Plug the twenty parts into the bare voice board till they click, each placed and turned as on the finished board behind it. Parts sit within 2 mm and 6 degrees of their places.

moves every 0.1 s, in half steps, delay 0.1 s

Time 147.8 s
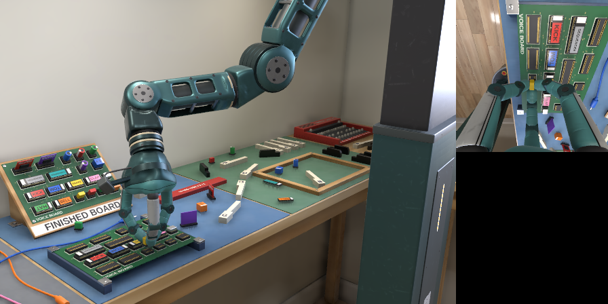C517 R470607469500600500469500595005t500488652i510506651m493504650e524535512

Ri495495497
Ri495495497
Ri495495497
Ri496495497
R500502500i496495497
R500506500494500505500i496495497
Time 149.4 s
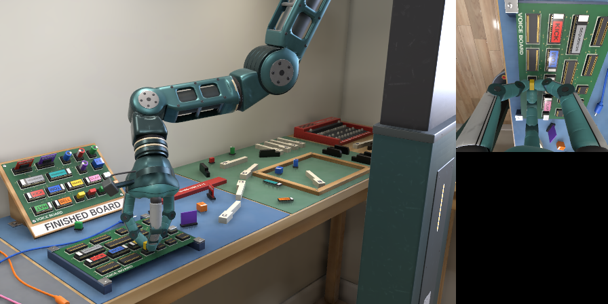C517 R471610469496600495469503595005t500488652i510506651m493504650e526537514

Rt500501499i499499499m501499499
Rt500499500i501500500m499500500
Rt500499500m499501500
Rt500498500i501501500m498501500
Rt500497500i502501500m498501500
Ri502501500m498501500
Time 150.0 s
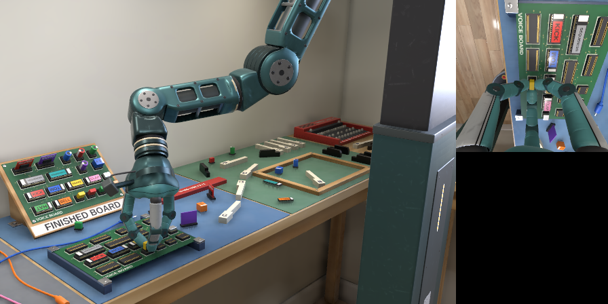C517 R471610469496600495469503595009t500486652i512507651m492505650e526537514

Rm496502501
Rt500499500i502501500m496503501
R500492500502500499500i502501501m496502502
R500484500505500496500m497502501
R499480498506500495500
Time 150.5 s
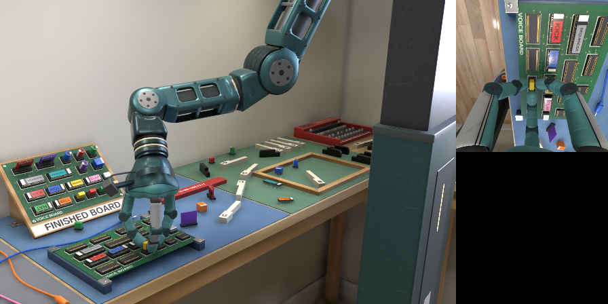C517 R471609469497600496469503595017t500483652i515509652m487508652e526536514

R499482498506500495500
R500488500
R500492500503500498500
hold
hold
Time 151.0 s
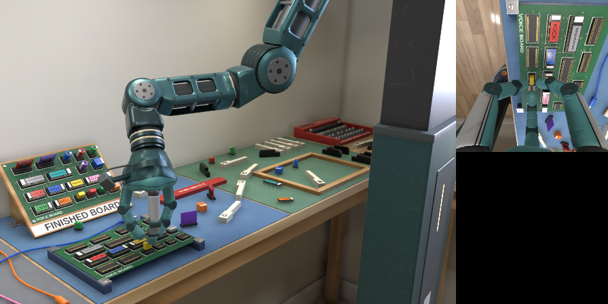C517 R470606469500600500469500595018t500483652i515509652m485509652e524536512

hold
R498500501t500504500i496498500m504498500
R495502504
R492502503t500504500i496497500
R492502503t500504500i496497500m504498500
R494502502t500504500i496497500m504498500
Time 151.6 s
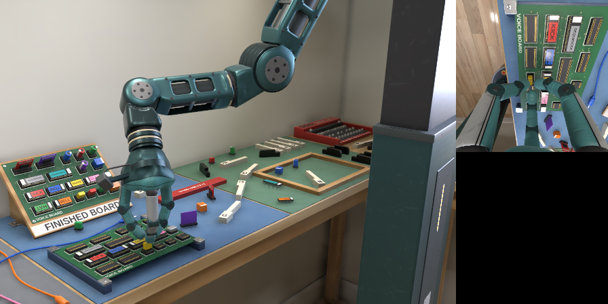C517 R469606469500600500469500595010t500487652i511507653m489507652e523535512

R498506501t500504500i495497500m504498500
R501512502t500504501i495497500m504498500
R505518504t500504501i496497500m504498500
R506526505t500504501m504497500
R506532508t500504498i492495495m507496496
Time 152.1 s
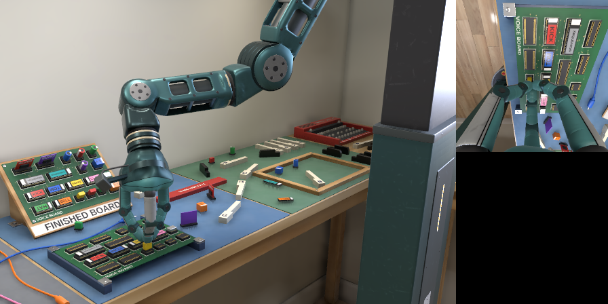C517 R469606469499600499469501595000t500493653i507504654m492505654e523535512

R505534511t500509495i484491490m515491491
Rt500514492i477487484m522487485
R501516509t500516492i476486483m523487484
R499502508i477487483
R497498507t500516491
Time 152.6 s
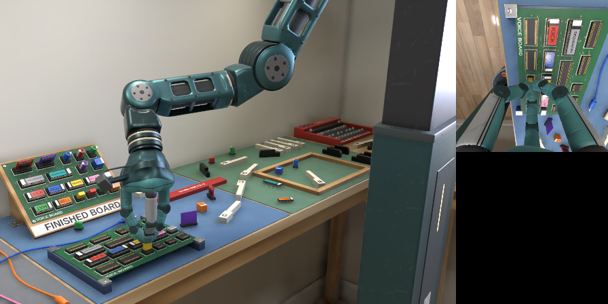C517 R469607469499600499469501595000t500494652i506503653m494503653e523535512

hold
hold
hold
hold
hold
